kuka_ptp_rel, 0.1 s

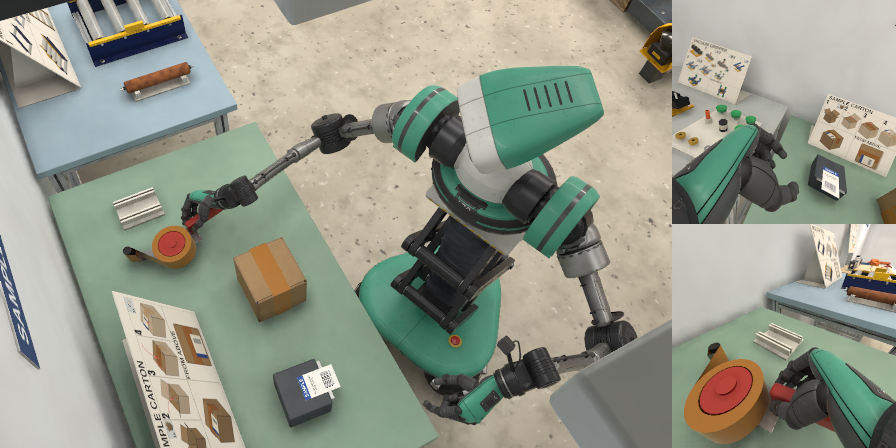R joints 26 50 -6 88 9 -77 108, 578 -561 60, 54 -3 -84, -5 -100 0, 16, tips 16 28 125, 23 60 126, 4 59 125, -12 57 121, -28 59 109. L joints 44 56 -9 110 74 -66 60, 570 235 292, 20 -74 -64, -97 -25 -1, 23, tips 15 -21 124, 15 -73 125, 7 -43 74, -9 -41 66, -21 -39 60. Torso joints 223. Base. Camera 1021 292 1577, -41 -32 -86, -67 74 5

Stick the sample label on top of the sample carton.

R: PTP_REL {A1 -0.60, A2 -0.49, A3 -0.11, A4 -0.51, A5 -0.63, A6 0.93, A7 0.49}
R: GRIP(1.2)
